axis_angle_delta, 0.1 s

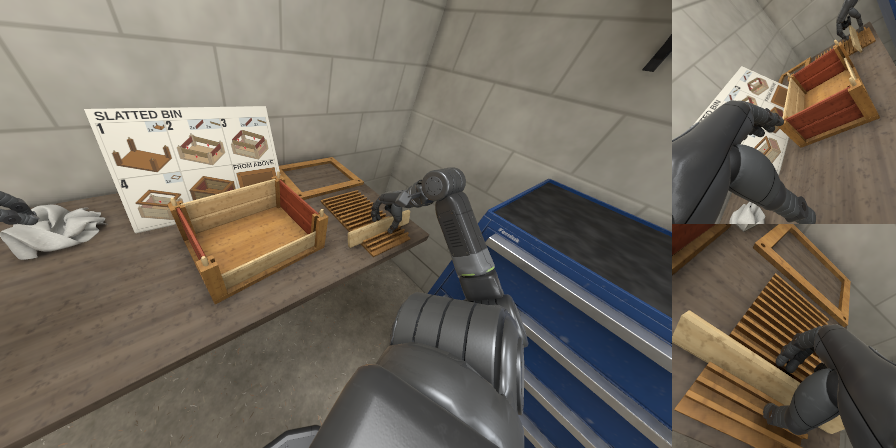R 263 -610 51, 0 0 -100, 94 -34 0, 45, tips 14 17 125, 24 77 126, 7 77 125, -10 41 66, -22 39 59. L 578 21 213, 1 -35 -94, -2 94 -35, 96, tips 15 12 123, 21 -106 124, 4 -106 125, -13 -107 122, -28 -104 102. Base. Head -54 36. Camera 123 -74 476, 37 -66 -65, -80 -58 13

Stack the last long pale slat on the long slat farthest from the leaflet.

right position: 0.0 0.0 0.0; rotation: -0.66 -0.58 -0.48 0.1; gripper: 3.8; thumb: 0.1 0.7 0.0; index: 0.0 -0.5 0.0; middle: 0.0 -0.4 0.0; ring: 0.0 0.0 0.0; little: 0.0 0.0 0.0
left position: 0.0 0.0 0.0
base: 0.0 0.0 0.0
head: 0.1 0.0
